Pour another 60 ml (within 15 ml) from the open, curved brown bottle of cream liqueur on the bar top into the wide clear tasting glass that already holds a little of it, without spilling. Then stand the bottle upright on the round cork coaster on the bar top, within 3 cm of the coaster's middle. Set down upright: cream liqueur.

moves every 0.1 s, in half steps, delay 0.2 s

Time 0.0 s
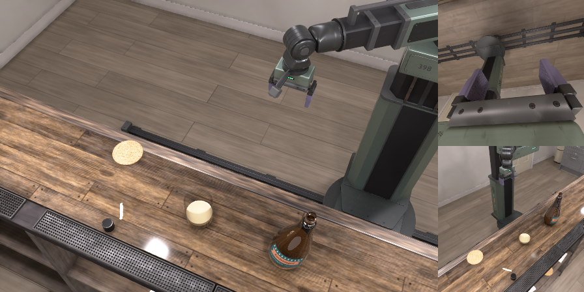C553 R547730467500600500410500543094e571681474

hold
R501500494497500501500
R502500486492500503500
R505500474487498505500
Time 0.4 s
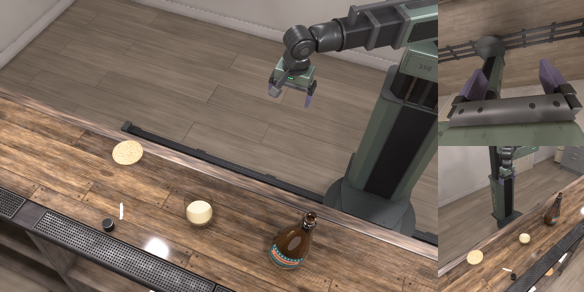C553 R547730467500600500410500543094e571681474

R506498461481496509500
R504494450477496514500
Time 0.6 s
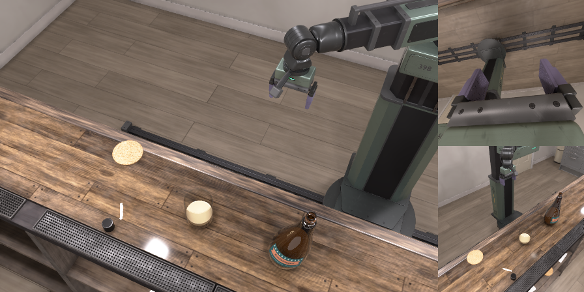C553 R547729465498600496410500543094e572681474

R506490441471496516500
R508486436469494517500
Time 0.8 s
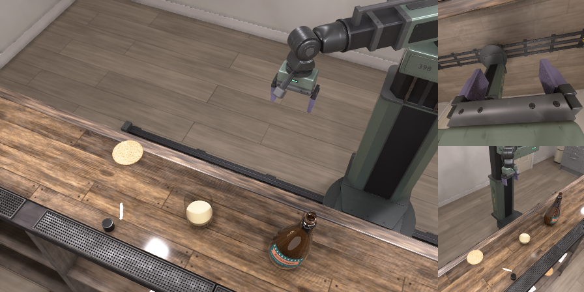C553 R548729460494599488409500542094e574681473

R507482433468494519500
R507476433468494519500
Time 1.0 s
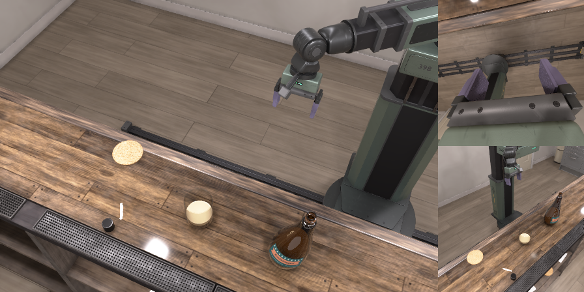C553 R548728453489597477408499540094e577681472

R507472433468496519500
R507468433467496521500
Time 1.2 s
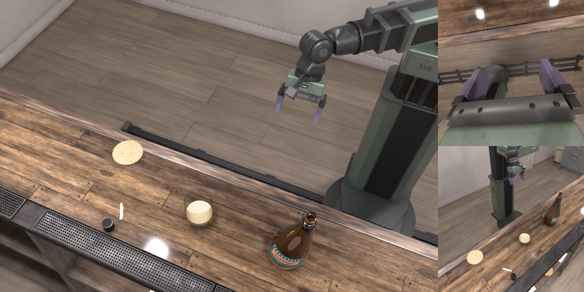C553 R549726446483592466408497538094e581681471

R507464433469496521500
R508462436469496521500
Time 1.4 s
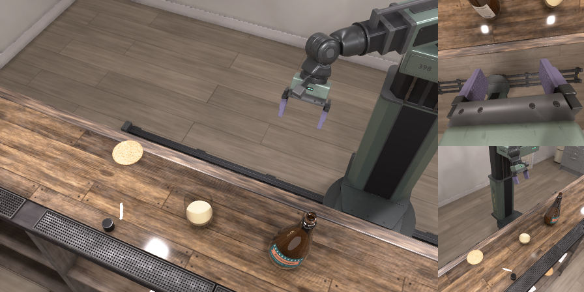C553 R550723439477586455407495537094e584681470

R509458434469496521500
R509454434469496521500
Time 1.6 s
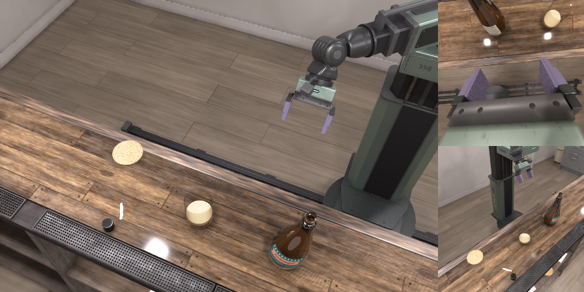C553 R551719431471579445407491537094e587681468

R507452433470496524500
R507448433470498524500
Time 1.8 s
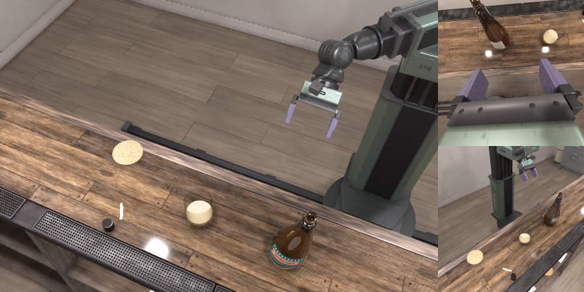C553 R552715424466569437408488537094e591681466

R509446434470498524500
R508444436470498524500
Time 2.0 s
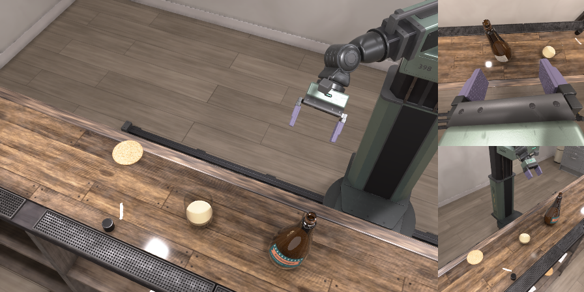C553 R552709417461559429409484537094e593681463

R508442436470498524500
R508444440473498523500
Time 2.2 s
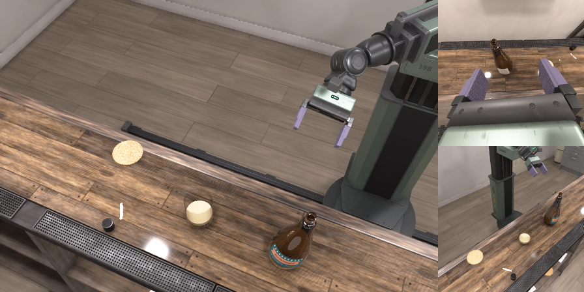C553 R554704410457547423410480538094e596681460

R508450447476500520500
R507460459482500516500
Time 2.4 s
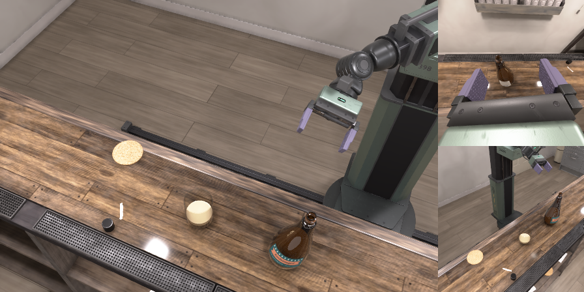C553 R554698403454535419412476540094e598681457

R505472474486500512500
R502482486492500508500
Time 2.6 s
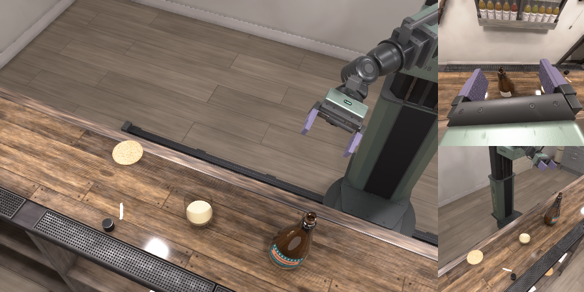C553 R555693398451525416413474542094e599681453

R501492494
hold
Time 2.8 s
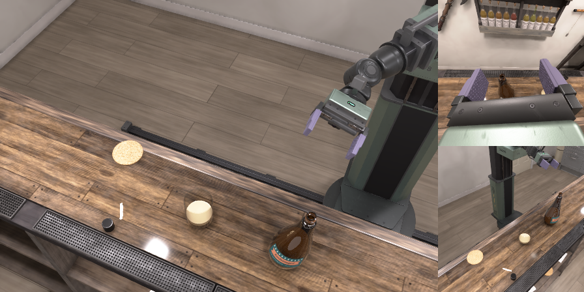C553 R556691395450520416414472544094e600681451

hold
R500500500
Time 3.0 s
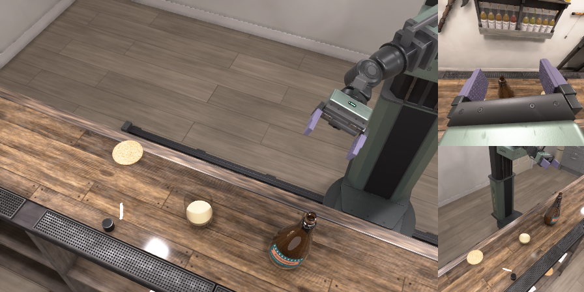C553 R556690395450519415415472544094e600681451

R500504500
R500512500e500514500
R500522500e500524500
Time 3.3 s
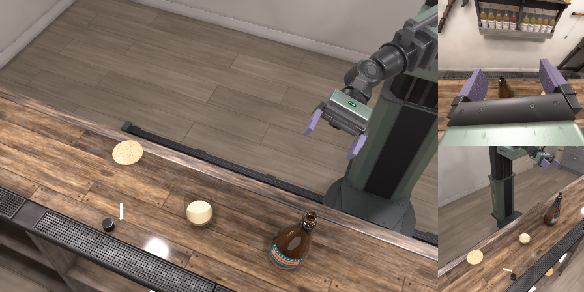C553 R556690395450519415415472544094e600681451

R500532500e500532500
R500538500e500538500
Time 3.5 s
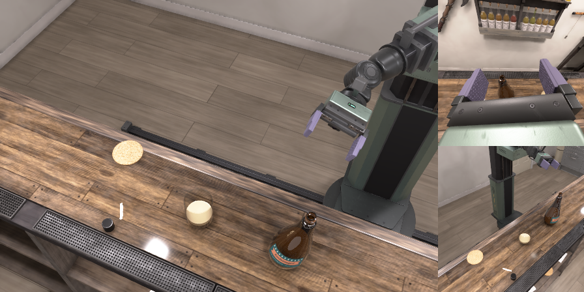C553 R556692395450519415415472544094e600682451

R500546500e500540500
R500552500e498542499
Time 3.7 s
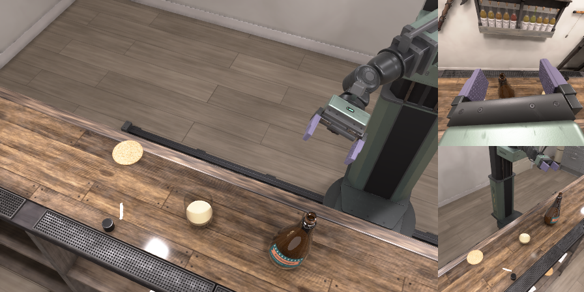C553 R556696395450519415415472544094e600685451

R500554500e501544498
R500552500e500544500
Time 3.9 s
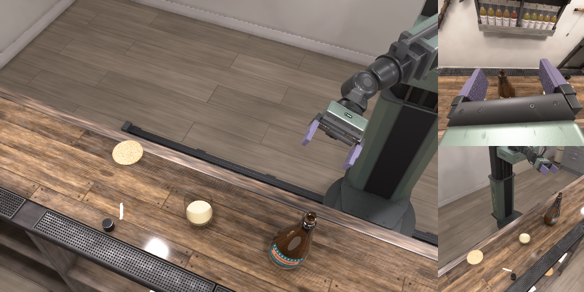C553 R556699395450520415415472543094e600690451

R500550500e500542500
R500552500e500544500
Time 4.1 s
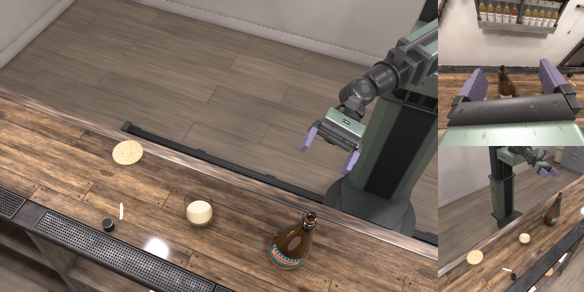C553 R556705395451521416414472543094e600695451

R500550500e500542500
R500550500e500544500
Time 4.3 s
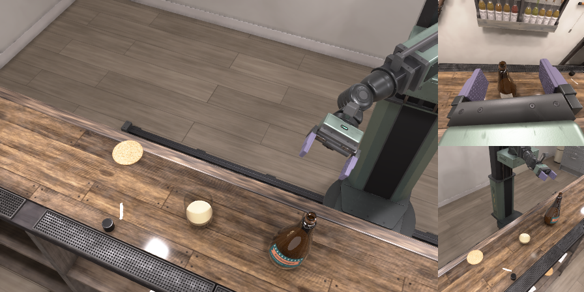C553 R556711395451521416414472543094e600700451

R500548500e500542500
R500550500e500544500
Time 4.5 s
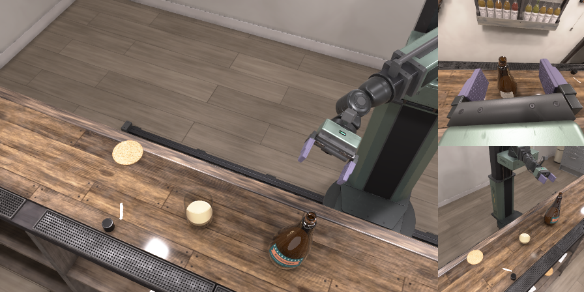C553 R556716395451521416414472543094e600705450

R500550500e500544500
R500550500e500542500
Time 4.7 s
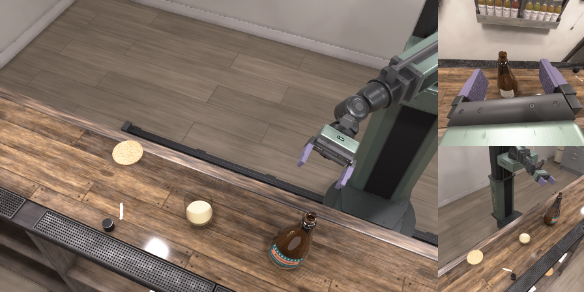C553 R556721395451521416414472543094e600710450

R500550500e500544500
R500548500e500544500
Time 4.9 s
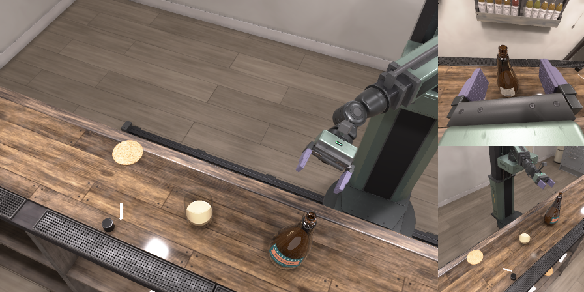C553 R556725395451521416414472543094e600715450

R500548500e500542500
R500550500e500544500
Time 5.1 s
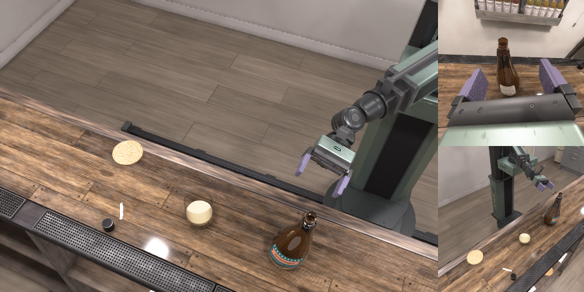C553 R556731395451521416414472543094e600720450

R500550500e500544500
R500550500e500542500
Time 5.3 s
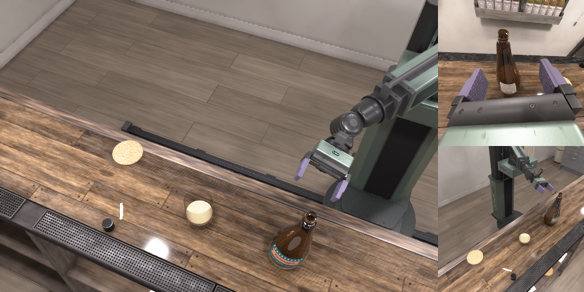C553 R556736395451521416414472543094e600725450

R500548500e500544500
R500550500e500544500
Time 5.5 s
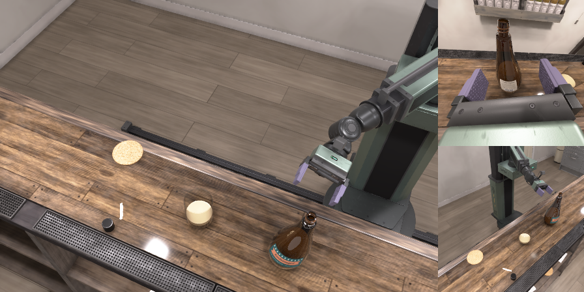C553 R556741395451521416414472543094e600730450

R500550500e500544500
R500548500e500544500
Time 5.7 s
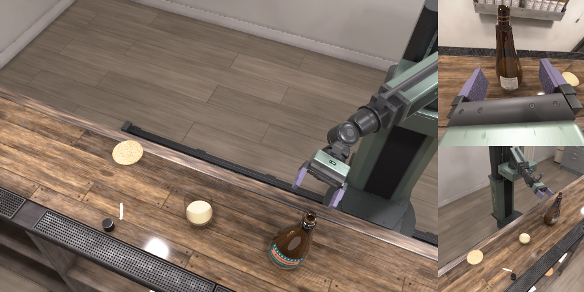C553 R556746395451521416414472543094e600735450

R500548500e500544500
R500542500e500544500
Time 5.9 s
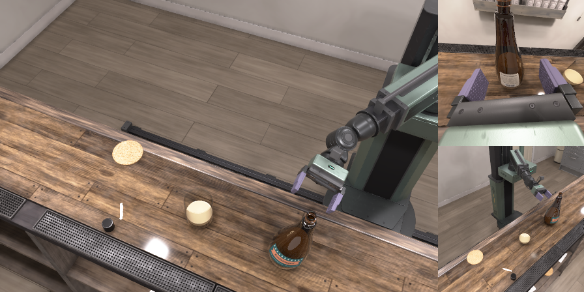C553 R556751395451521416414472543094e600740450

R500534500e502542501
R500526500e500530500
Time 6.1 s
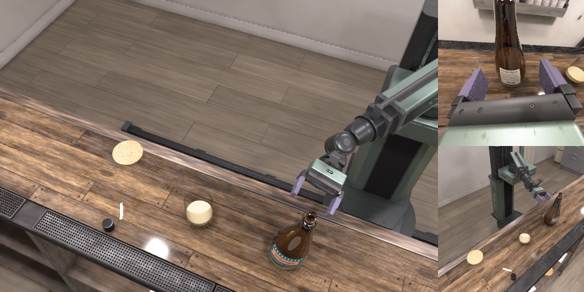C553 R556756395451521416414472543094e600745450

R500514500e500516500
Re500506500
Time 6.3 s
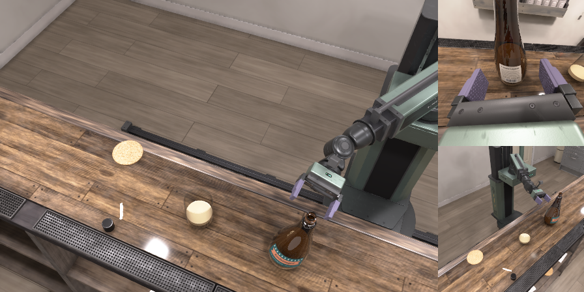C553 R556760395450519415415472544094e600750451

R500500500
hold
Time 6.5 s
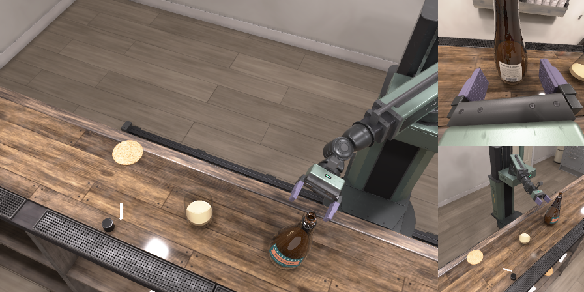C553 R556761395450519415415472544094e600751451

hold
R496500489
R489502476
R481502459
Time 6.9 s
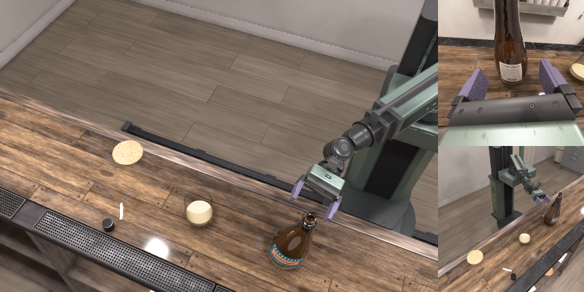C553 R556761395450519415415472544094e600751451

R473502447
R469502436
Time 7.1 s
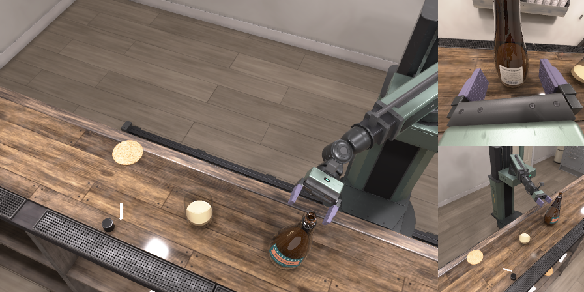C553 R554761391451520415415472543094e599751448

R467502431501500498500
R472502440
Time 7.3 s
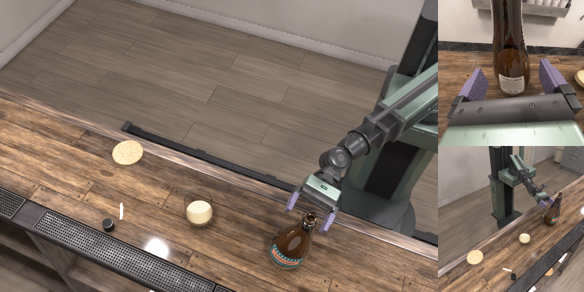C553 R551761385450519415415472544094e596752443

R479504454503500499500
R487508475505500498500
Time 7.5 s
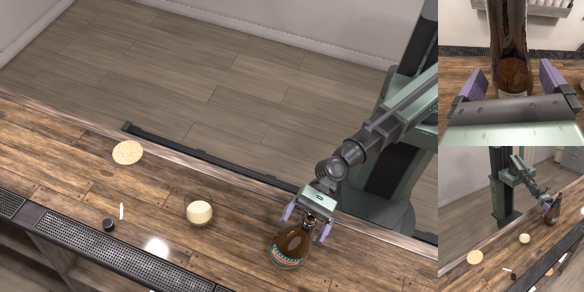C553 R547761377450520415414472544094e591752436

R492512488508500497500
R494512493508500497500
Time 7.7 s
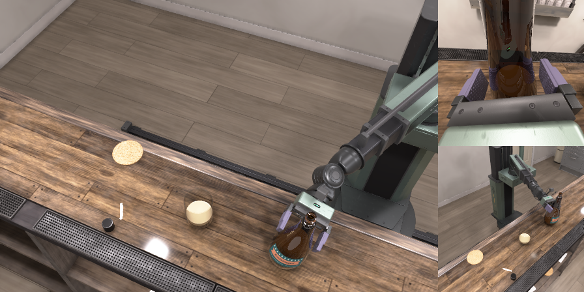C553 R545762373451521416414472543094e589752431

R494512493508500497500
R496512494506500496500
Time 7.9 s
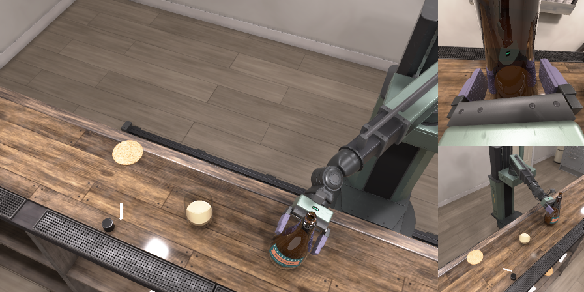C553 R544763372451523416414472543094e587752429

R498508495506500496500
R497504497
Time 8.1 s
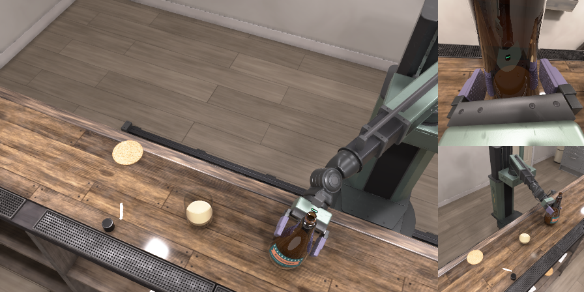C553 R544765371451527417414471542094e587752428

R498502499
hold
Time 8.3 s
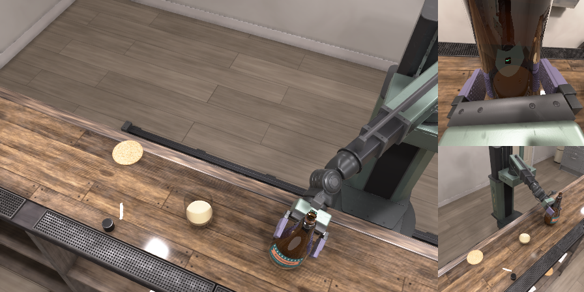C553 R543765370451529418413472541094e586751427

hold
R498502499500500500460
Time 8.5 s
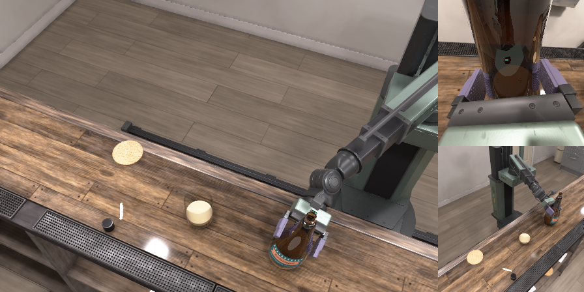C553 R543765371451529418413472541094e586751427

R498502499500500500460
R498502499499500502460
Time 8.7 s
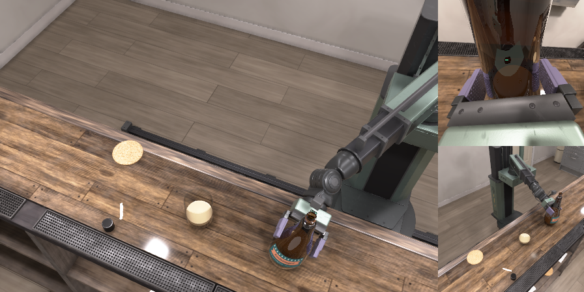C553 R543765371451529418413472541094e586751427

hold
R501500498500500500500
R498500499500500500490
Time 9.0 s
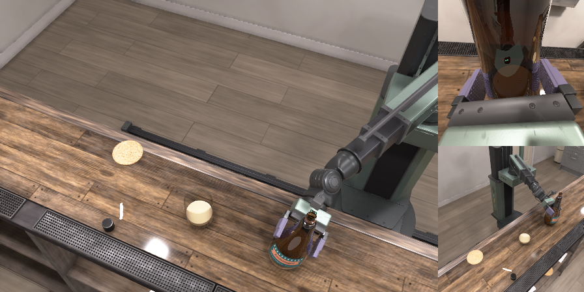C553 R543766371451529418413471541094e586752427

R498500499500500500490
R498500499500500500490
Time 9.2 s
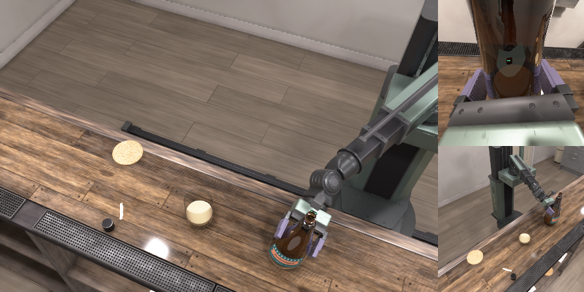C553 R543766371451529418413472541089e586752427

hold
hold
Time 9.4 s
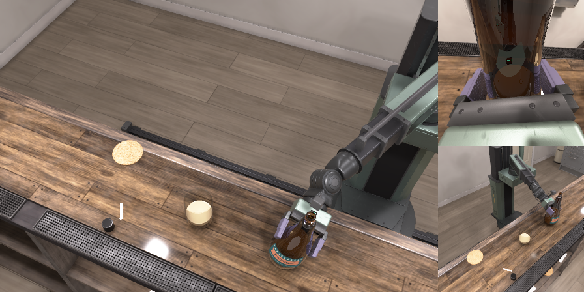C553 R543766371451529418413472541089e586752427

hold
hold
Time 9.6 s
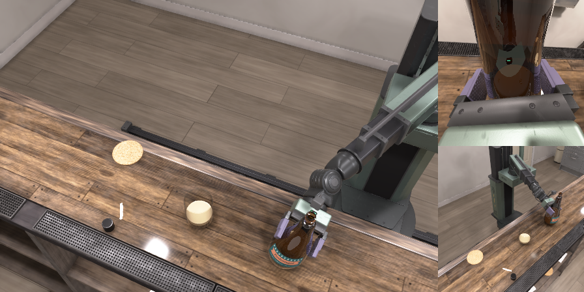C553 R543766371451529418413472541089e586752427

R503496497500500504500
R508494497502500510500
